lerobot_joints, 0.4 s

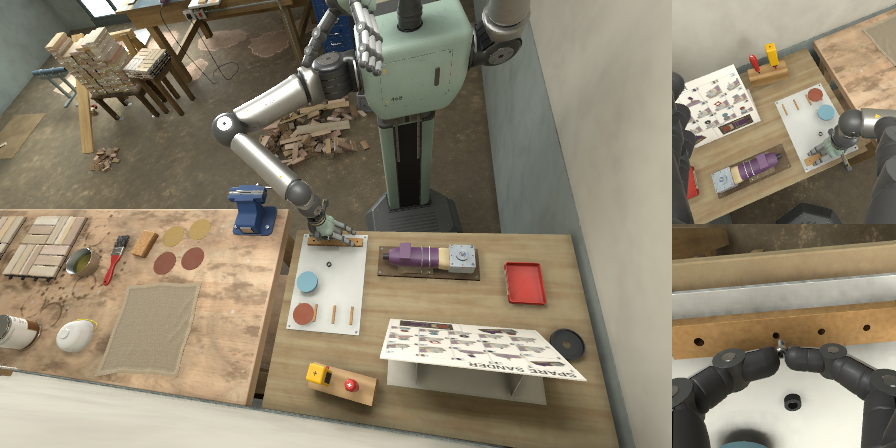R joints 97 70 -120 119 -67 -8 57, 400 -359 36, 0 4 -100, 18 98 4, 3, tips 0 -12 129, 23 88 139, 0 8 131, -23 89 140. L joints 163 -1 -82 80 -78 24 -120, 388 -188 707, 69 -38 -61, -58 -80 -15, 126, tips 0 76 145, 23 -74 147, 0 -74 147, -23 -74 147. Torso joints 795. Base. Camera 957 -144 1087, -50 -15 -85, 6 98 -21
{"right_j1.pos": 97.2, "right_j2.pos": 70.4, "right_j3.pos": -119.9, "right_j4.pos": 119.2, "right_j5.pos": -66.7, "right_j6.pos": -7.8, "right_j7.pos": 56.6, "right_grip.pos": 2, "right_thumb_x.pos": 0.0, "right_thumb_y.pos": -12.1, "right_thumb_z.pos": 128.6, "right_index_x.pos": 23.0, "right_index_y.pos": 88.4, "right_index_z.pos": 139.0, "right_middle_x.pos": 0.0, "right_middle_y.pos": 8.3, "right_middle_z.pos": 130.6, "right_ring_x.pos": -23.0, "right_ring_y.pos": 89.1, "right_ring_z.pos": 139.6, "left_j1.pos": 162.9, "left_j2.pos": -0.5, "left_j3.pos": -81.6, "left_j4.pos": 80.2, "left_j5.pos": -77.7, "left_j6.pos": 24.3, "left_j7.pos": -119.7, "left_grip.pos": 100, "left_thumb_x.pos": 0.0, "left_thumb_y.pos": 75.7, "left_thumb_z.pos": 144.9, "left_index_x.pos": 23.0, "left_index_y.pos": -74.0, "left_index_z.pos": 146.6, "left_middle_x.pos": 0.0, "left_middle_y.pos": -74.0, "left_middle_z.pos": 146.6, "left_ring_x.pos": -23.0, "left_ring_y.pos": -74.0, "left_ring_z.pos": 146.5, "t1.pos": 794.5, "forward.pos": 0.0, "left.pos": 0.0, "turn_left.pos": 0.0}

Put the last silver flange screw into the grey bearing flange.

{"right_j1.pos": 101.9, "right_j2.pos": 57.5, "right_j3.pos": -114.6, "right_j4.pos": 121.0, "right_j5.pos": -72.5, "right_j6.pos": -1.9, "right_j7.pos": 77.9, "right_grip.pos": 0, "right_thumb_x.pos": 0.0, "right_thumb_y.pos": -7.7, "right_thumb_z.pos": 126.2, "right_index_x.pos": 23.0, "right_index_y.pos": 80.0, "right_index_z.pos": 144.0, "right_middle_x.pos": 0.0, "right_middle_y.pos": 1.3, "right_middle_z.pos": 126.9, "right_ring_x.pos": -23.0, "right_ring_y.pos": 81.2, "right_ring_z.pos": 143.2, "left_j1.pos": 162.9, "left_j2.pos": -0.5, "left_j3.pos": -81.6, "left_j4.pos": 80.2, "left_j5.pos": -77.7, "left_j6.pos": 24.3, "left_j7.pos": -119.7, "left_grip.pos": 100, "left_thumb_x.pos": 0.0, "left_thumb_y.pos": 75.7, "left_thumb_z.pos": 144.9, "left_index_x.pos": 23.0, "left_index_y.pos": -74.0, "left_index_z.pos": 146.6, "left_middle_x.pos": 0.0, "left_middle_y.pos": -74.0, "left_middle_z.pos": 146.6, "left_ring_x.pos": -23.0, "left_ring_y.pos": -74.0, "left_ring_z.pos": 146.5, "t1.pos": 794.4, "forward.pos": 0.1, "left.pos": 0.0, "turn_left.pos": 0.0}
